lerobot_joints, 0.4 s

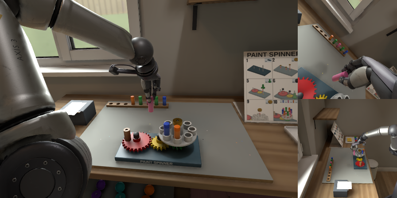R joints 150 -16 -59 124 -100 37 112, 388 -402 175, 0 0 -100, 81 -58 0, 12, tips 12 27 105, 20 50 105, 5 51 106, -8 35 49. Torso joints 695. Base. Camera -146 -245 435, 87 -25 -43, -30 -95 -6
{"j1.pos": 150.5, "j2.pos": -16.3, "j3.pos": -58.7, "j4.pos": 123.7, "j5.pos": -100.2, "j6.pos": 37.0, "j7.pos": 111.9, "grip.pos": 14, "thumb_x.pos": 12.3, "thumb_y.pos": 26.7, "thumb_z.pos": 104.6, "index_x.pos": 20.1, "index_y.pos": 50.4, "index_z.pos": 105.5, "middle_x.pos": 4.9, "middle_y.pos": 51.4, "middle_z.pos": 105.7, "ring_x.pos": -8.3, "ring_y.pos": 34.6, "ring_z.pos": 49.5, "t1.pos": 694.9, "forward.pos": 0.0, "left.pos": 0.0, "turn_left.pos": 0.0}

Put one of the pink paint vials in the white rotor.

{"j1.pos": 154.5, "j2.pos": -17.1, "j3.pos": -65.3, "j4.pos": 135.3, "j5.pos": -97.9, "j6.pos": 33.6, "j7.pos": 107.0, "grip.pos": 0, "thumb_x.pos": 13.2, "thumb_y.pos": 34.6, "thumb_z.pos": 102.6, "index_x.pos": 19.4, "index_y.pos": 46.7, "index_z.pos": 104.4, "middle_x.pos": 4.8, "middle_y.pos": 47.5, "middle_z.pos": 104.4, "ring_x.pos": -8.3, "ring_y.pos": 34.7, "ring_z.pos": 49.7, "t1.pos": 695.0, "forward.pos": 0.0, "left.pos": 0.0, "turn_left.pos": 0.0}
